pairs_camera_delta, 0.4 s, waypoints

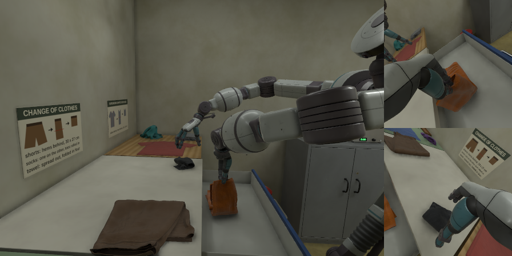R -16 104 1323, -3 99 16, -85 6 -52, 119, tips 21 -14 152, 30 130 154, 6 130 154. L 151 242 1015, -3 99 12, -6 12 -99, 0, tips 21 -46 153, 31 -62 155, 7 -62 154. Base. Camera 1291, 2 -99 -16

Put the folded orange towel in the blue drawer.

R: position x=+0 y=+0 z=+0 thumb thumb_x=+0 thumb_y=+0 thumb_z=+0 index index_x=+0 index_y=+0 index_z=+0 middle middle_x=+0 middle_y=+0 middle_z=+0 | L: position x=+5 y=+32 z=+97 rotation rx=-5.9 ry=-0.3 rz=+0.4 thumb thumb_x=+5 thumb_y=-36 thumb_z=-16 index index_x=-3 index_y=+24 index_z=-12 middle middle_x=+0 middle_y=+11 middle_z=-6 | base forward=+0 left=+0 turn_left=+0.0
